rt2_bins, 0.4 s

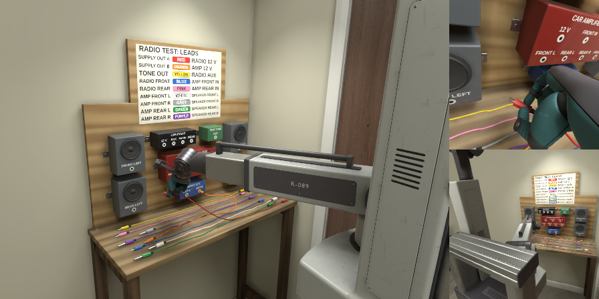R 735 279 974, 22 31 -93, 85 -53 3, 0, tips 18 41 104, 19 59 102, 7 33 70, -8 29 64, -17 31 57. Base. Camera -273 644 1419, 83 -50 -24, -51 -86 2

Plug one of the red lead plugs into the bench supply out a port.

0 147 89 132 120 122 72 255 128 128 128 128 128 128 128 128 128 128 128 128 128 128 128 128 128 128
